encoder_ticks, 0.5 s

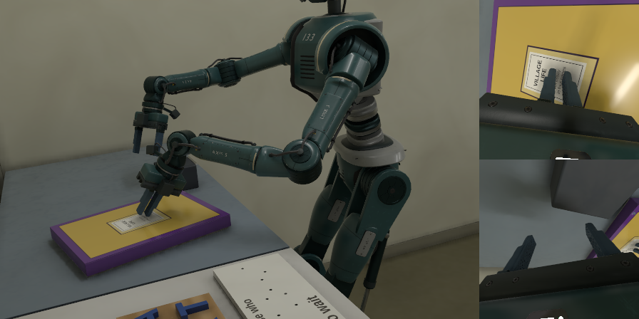R joints 71 29 -72 71 -106 71 -4, 616 -129 940, 27 27 -93, -69 72 1, 85. L joints 38 32 -37 86 35 -68 -38, 614 227 878, 56 -11 -82, -78 -41 -48, 13. Torso joints 431. Base. Camera 483 1564 1385, -9 -95 -29, -99 12 -9
2859,2374,1232,2860,841,2856,2000,85,2483,2407,1627,3022,2443,1277,1615,13,431,0,0,2048

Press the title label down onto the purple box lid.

2859,2374,1232,2860,841,2856,2001,85,2490,2410,1629,3031,2451,1260,1617,13,431,0,0,2048
